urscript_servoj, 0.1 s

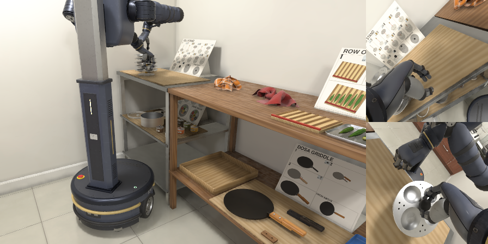R joints 90 17 -96 78 116 -89 -100, 495 -33 1030, 20 -8 -98, -92 33 -21, 26, tips 15 26 124, 24 68 125, 6 67 124, -10 40 62, -21 39 56. L joints 57 8 -94 120 24 -84 66, 324 -127 937, 0 0 -100, -73 68 0, 22, tips 15 -28 124, 23 -65 126, 6 -65 125, -10 -40 66, -21 -39 59. Torso joints 772. Base. Camera -1332 -841 1168, 91 26 -33, 28 -96 2
servoj([1.5774, 0.2889, -1.6742, 1.3651, 2.0238, -1.5476, -1.7441]) # right
rq_move(186) # right
set_thumb([0.015, 0.026, 0.124]) # right
set_index([0.024, 0.068, 0.125]) # right
set_middle([0.006, 0.067, 0.124]) # right
set_ring([-0.010, 0.040, 0.062]) # right
set_little([-0.021, 0.039, 0.056]) # right
servoj([1.0026, 0.1377, -1.6324, 2.0880, 0.4137, -1.4601, 1.1586]) # left
rq_move(198) # left
set_thumb([0.015, -0.028, 0.124]) # left
set_index([0.023, -0.065, 0.126]) # left
set_middle([0.006, -0.065, 0.125]) # left
set_ring([-0.010, -0.040, 0.066]) # left
set_little([-0.021, -0.039, 0.059]) # left
set_torso([0.772])
set_base([0.000, 0.000, 0.0000])

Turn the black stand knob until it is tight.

servoj([1.5838, 0.3749, -1.6893, 1.4597, 2.0139, -1.3381, -1.3299]) # right
rq_move(224) # right
set_thumb([0.019, 0.061, 0.110]) # right
set_index([0.021, 0.049, 0.119]) # right
set_middle([0.006, 0.051, 0.118]) # right
set_ring([-0.010, 0.040, 0.059]) # right
set_little([-0.020, 0.040, 0.055]) # right
servoj([0.9992, 0.1405, -1.6388, 2.0845, 0.4069, -1.4530, 1.1602]) # left
rq_move(197) # left
set_thumb([0.015, -0.028, 0.125]) # left
set_index([0.023, -0.066, 0.126]) # left
set_middle([0.006, -0.065, 0.126]) # left
set_torso([0.775])
set_base([0.000, 0.000, 0.0004])
